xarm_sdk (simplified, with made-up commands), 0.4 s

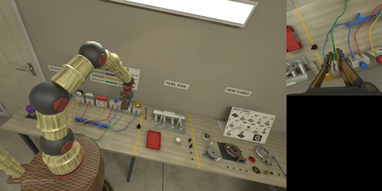R 489 -304 1049, 0 0 -100, 48 88 0, 14. Base. Camera -298 -264 1867, 75 -16 -64, -9 -98 15
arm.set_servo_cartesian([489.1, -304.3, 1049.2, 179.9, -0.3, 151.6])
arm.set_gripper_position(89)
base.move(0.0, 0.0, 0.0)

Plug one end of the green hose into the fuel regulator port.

arm.set_servo_cartesian([546.6, -310.5, 949.0, 179.7, 0.4, 168.4])
arm.set_gripper_position(0)
base.move(0.1, 0.0, 0.0)
